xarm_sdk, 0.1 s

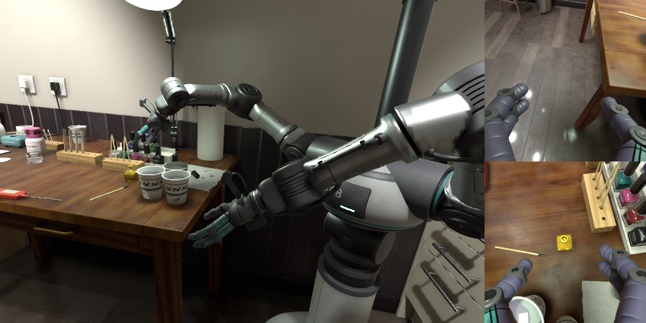R 397 -461 887, 38 -49 -78, -75 -65 4, 56, tips 0 -34 96, 8 33 97, -8 33 97. L 399 -69 821, 62 -56 -55, -67 -74 0, 62, tips 0 37 96, 8 -36 97, -8 -36 97. Camera 557 241 1047, -57 -77 -30, -81 58 7
right.set_servo_cartesian([397.4, -460.5, 887.3, 177.1, -38.4, -47.2])
right.set_gripper_position(571)
right.move_thumb(0.0, -34.1, 95.8)
right.move_index(7.6, 33.0, 97.0)
right.move_middle(-7.6, 33.1, 96.9)
left.set_servo_cartesian([399.2, -68.5, 821.2, 179.6, -56.4, -41.6])
left.set_gripper_position(632)
left.move_thumb(0.0, 37.1, 96.1)
left.move_index(7.6, -36.1, 96.6)
left.move_middle(-7.6, -36.0, 97.0)

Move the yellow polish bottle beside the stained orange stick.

right.set_servo_cartesian([396.7, -458.5, 892.4, 177.1, -38.4, -47.3])
right.set_gripper_position(580)
right.move_thumb(0.0, -34.3, 95.8)
right.move_index(7.6, 33.4, 97.0)
right.move_middle(-7.6, 33.4, 96.9)
left.set_servo_cartesian([399.2, -68.4, 821.2, 179.6, -56.4, -41.5])
left.set_gripper_position(638)
left.move_index(7.6, -36.0, 96.3)
left.move_middle(-7.6, -36.4, 96.3)
